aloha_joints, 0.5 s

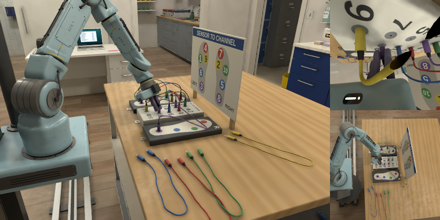R joints -55 41 -32 123 -39 25 110, 481 128 62, 30 -44 -85, 83 56 0, 10. Torso joints 516. Base. Camera 204 -796 480, 29 87 -41, 95 -32 0
[-0.961, 0.708, -0.565, 2.145, -0.683, 0.444, 1.911, 0.14, 0.516, 0.000, 0.000, 0.000]

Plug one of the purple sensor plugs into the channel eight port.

[-0.958, 0.716, -0.562, 2.147, -0.677, 0.430, 1.915, 0.00, 0.515, 0.000, 0.000, 0.000]
